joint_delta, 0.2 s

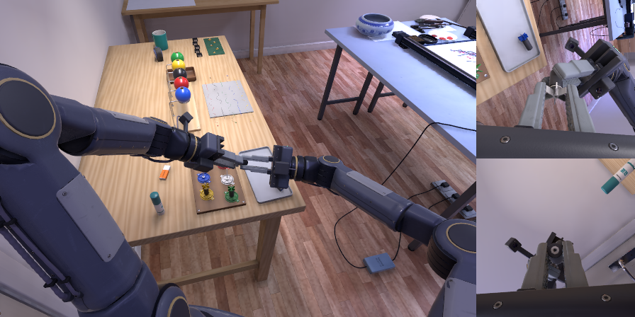R joints 5 87 53 64 23 55 21, 485 231 198, -34 94 4, -63 -19 -75, 15. L joints 26 11 -1 116 54 45 -49, 461 250 214, 53 -60 -59, 11 -65 76, 22. Torso joints 509. Camera 45 36 723, 62 30 -73, 44 -90 0

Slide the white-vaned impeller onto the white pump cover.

R501499500502500500501514 L500500500500500500500478
